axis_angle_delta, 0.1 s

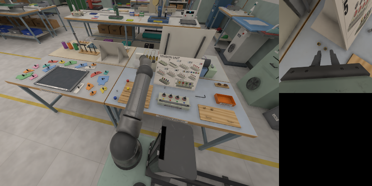R 48 -754 57, -30 -23 -93, -62 79 0, 29. Base. Camera -48 75 736, 16 -62 -77, -97 -25 0

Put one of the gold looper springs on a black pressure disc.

position: -0.1 0.0 0.0; rotation: -0.15 -0.50 -0.85 0.2
